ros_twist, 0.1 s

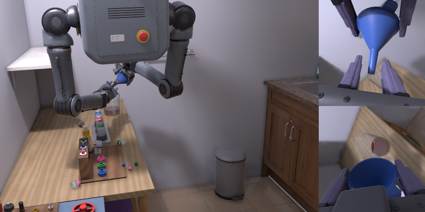R 601 -73 277, 69 16 -70, -49 -60 -63, 87. L 569 -7 241, 93 -37 1, -21 -56 -80, 39. Base. Camera -1284 207 717, 92 -24 -31, -27 -96 -3

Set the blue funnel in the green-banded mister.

right_twist: {linear: {x: 0.000, y: 0.000, z: 0.000}, angular: {x: 0.00, y: 0.00, z: 0.00}}
right_gripper: {position: 0.085}
left_twist: {linear: {x: 0.000, y: 0.000, z: 0.000}, angular: {x: 0.00, y: 0.00, z: 0.00}}
left_gripper: {position: 0.042}
cmd_vel: {linear: {x: 0.000, y: 0.000}, angular: {z: 0.00}}
